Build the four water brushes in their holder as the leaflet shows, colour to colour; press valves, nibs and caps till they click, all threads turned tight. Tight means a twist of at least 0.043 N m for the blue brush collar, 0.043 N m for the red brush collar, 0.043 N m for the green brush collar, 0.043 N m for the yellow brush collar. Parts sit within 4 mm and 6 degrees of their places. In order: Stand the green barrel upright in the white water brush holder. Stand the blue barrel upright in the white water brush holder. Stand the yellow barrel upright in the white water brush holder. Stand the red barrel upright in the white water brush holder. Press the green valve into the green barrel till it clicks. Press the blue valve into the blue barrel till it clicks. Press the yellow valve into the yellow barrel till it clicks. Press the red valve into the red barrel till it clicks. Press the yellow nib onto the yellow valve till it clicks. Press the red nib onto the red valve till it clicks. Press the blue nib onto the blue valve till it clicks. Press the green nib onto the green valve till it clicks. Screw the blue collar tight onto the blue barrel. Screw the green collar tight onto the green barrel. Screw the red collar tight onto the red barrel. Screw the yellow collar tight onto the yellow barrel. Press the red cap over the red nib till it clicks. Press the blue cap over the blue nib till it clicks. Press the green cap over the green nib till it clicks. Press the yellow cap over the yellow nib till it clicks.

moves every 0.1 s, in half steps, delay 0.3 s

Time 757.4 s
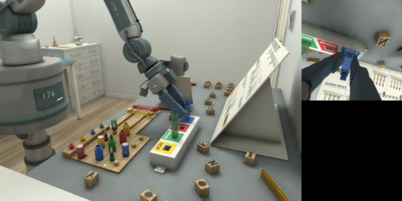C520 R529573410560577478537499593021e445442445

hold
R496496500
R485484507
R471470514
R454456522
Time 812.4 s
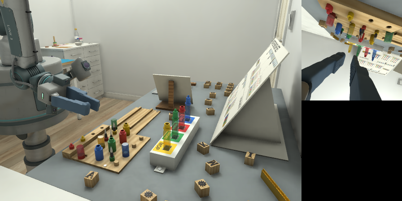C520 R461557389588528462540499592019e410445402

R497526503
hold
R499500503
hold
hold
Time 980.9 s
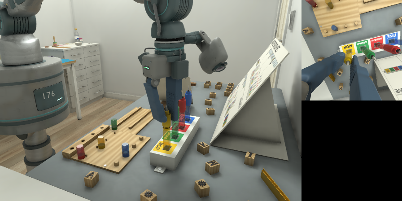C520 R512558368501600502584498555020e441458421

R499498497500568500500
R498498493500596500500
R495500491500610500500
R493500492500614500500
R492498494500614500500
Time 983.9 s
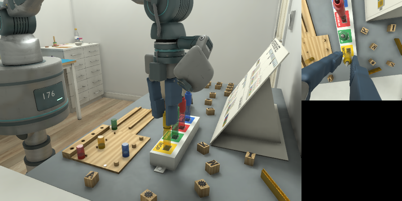C520 R512559365501600499580498441026e441459421

R498496516500386500500
R495496518500384500500
R492498514500384500500
R491496513500384500500
R488496511500384500500
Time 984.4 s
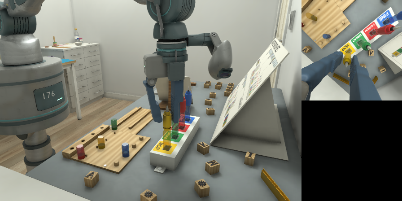C520 R513559368501600501593499538026e441458422

R486496509500384500500
R485498506500386500500
R485498504500386500500
R484498501500384500500
R486498498500386502500
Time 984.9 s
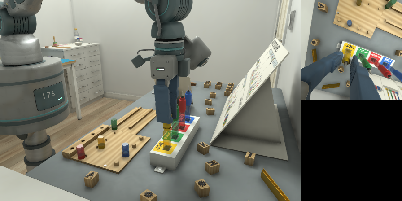C520 R511559370500600502515498599026e440456422

R489496494499396502500
R493496496500412500500
R497496497498446499500
hold
hold
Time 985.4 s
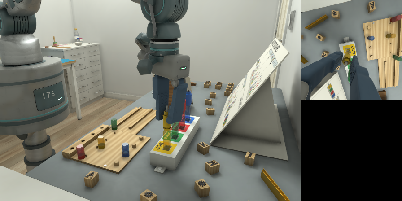C520 R508559369498600501427498568026e440455422

R498498504
R498498504500500500490
hold
R500498503501506502500
R501498504501530502500
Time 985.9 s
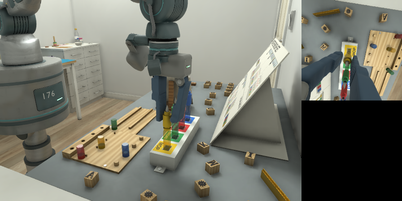C520 R508559369498600500417499556026e440454422

R504498505500556500500
R505498506499584498500
R507498507500604500494
R508498506500614500500
R507498503500614500500
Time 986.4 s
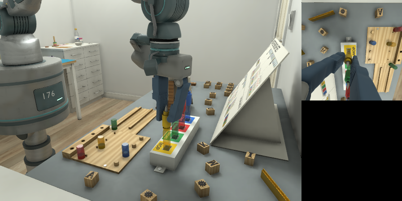C520 R508559369498600501435498576020e440455422

R508498502500614498500
R508498498500614498500
R507498496500614500500
R505498496500610500500
R502498496500584500500
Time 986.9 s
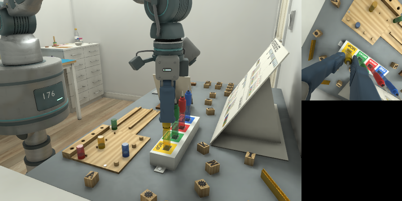C520 R511559369500600502529498596020e441457422

R500498497499556499500
R498498499498542499500
R498498499500538500500
R500498500500538500500
R500498500500542500500
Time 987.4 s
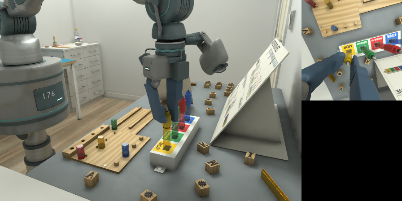C520 R512559368501600502584498554020e441458421

R499498497500568500500
R498498493500594500500
R495498491500610500500
R493498492500614500500
R492498494498614501500
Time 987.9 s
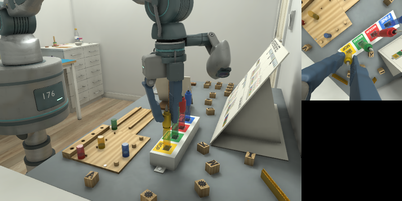C520 R512559367502600501600498506020e441459421

R489498497499614503500
R489498499501614502500
R487498500500610500500
R490498501500586500500
R492498504499558502500
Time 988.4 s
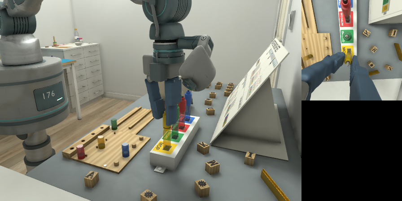C520 R511559365501600499558498419020e440458420

R495498503500540502500
R496498504500536500500
R494498504500538500500
R494498504500540500500
R493498505500552500500
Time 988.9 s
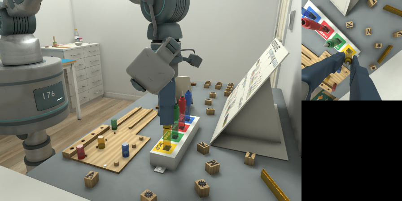C520 R509559364500600498501498400020e440457421

R493498506500560500500
R495498504500544500500
hold
hold
hold
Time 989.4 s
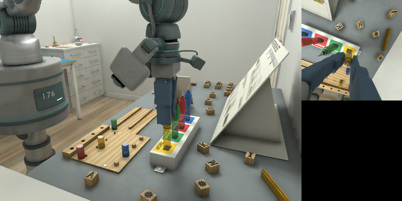C520 R508559365500600498462498407020e439456421

R497498504500498500510
R499498503500494500506
R499498498500480500500
R500496496500460500500
R503496497500428500500
